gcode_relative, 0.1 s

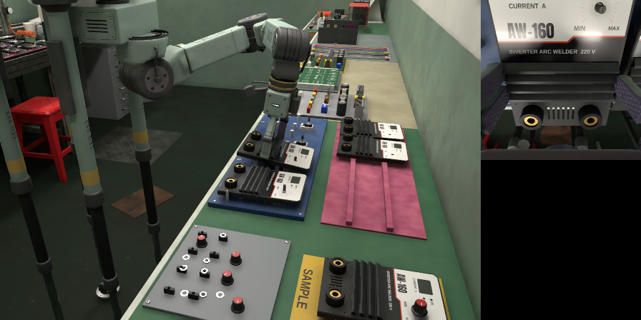R 572 -58 858, -15 0 -99, -1 -100 0, 111. Base. Camera 735 -927 1264, -24 86 -45, 96 26 0

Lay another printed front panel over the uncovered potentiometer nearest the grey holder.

G91 G1 X-0.5 Y-0.3 Z-0.8 A0.0 B0.0 C0.0 S100.0
